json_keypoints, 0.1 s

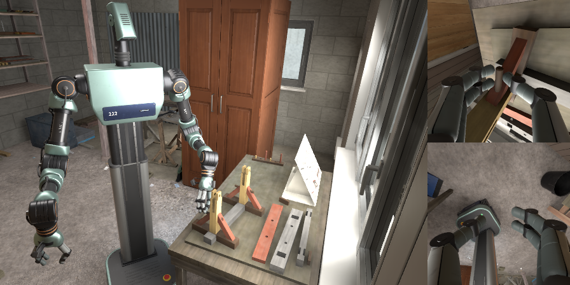R 453 -366 127, -15 -7 -99, -38 -92 12, 38, tips 0 -28 145, 12 27 147, -12 27 146. L 418 237 135, 45 -29 -84, -45 74 -50, 12, tips 0 15 145, 12 -14 146, -12 -14 146. Base. Camera 1350 -193 915, -82 41 -40, 44 90 3
{"right": {"points": [470.9, -356.9, 245.1, 463.7, -338.8, 123.1, 441.7, -392.3, 130.4], "thumb": [0.0, -28.3, 145.2], "index": [11.5, 27.1, 146.6], "middle": [-11.5, 27.1, 146.3]}, "left": {"points": [364.2, 272.0, 235.6, 411.3, 248.4, 126.6, 425.7, 224.9, 142.5], "thumb": [0.0, 14.9, 145.3], "index": [11.5, -14.3, 146.4], "middle": [-11.5, -13.9, 146.2]}, "base": [0.0, 0.0, 0.000]}

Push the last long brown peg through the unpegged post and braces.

{"right": {"points": [470.9, -356.7, 245.1, 464.0, -338.3, 123.1, 441.6, -392.5, 130.5], "thumb": [0.0, -28.9, 145.1], "index": [11.5, 28.0, 146.5], "middle": [-11.5, 27.7, 146.2]}, "left": {"points": [364.4, 272.0, 235.5, 409.4, 251.8, 124.3, 427.8, 221.8, 144.6], "thumb": [0.0, 19.5, 145.4], "index": [11.5, -17.9, 146.4], "middle": [-11.5, -17.5, 146.2]}}
